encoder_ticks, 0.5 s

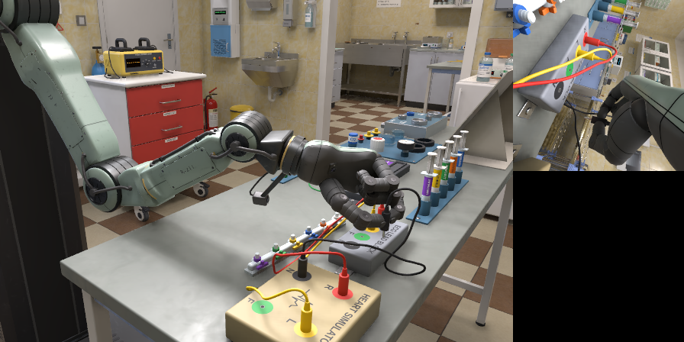R joints -17 25 96 9 -47 -79, 809 216 101, 88 -24 -40, 29 95 8, 0, tips 23 46 127, 25 71 129, 8 54 76, -13 52 68. Torso joints 498. Base. Camera 1053 -318 375, -66 68 -33, 72 70 1
1857,2333,3137,2149,1512,1145,0,23,46,127,25,71,129,8,54,76,-13,52,68,498,0,0,2048

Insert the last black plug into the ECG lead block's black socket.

1903,2269,3188,2395,1470,951,0,24,55,122,26,62,125,8,54,76,-13,52,68,498,0,0,2048
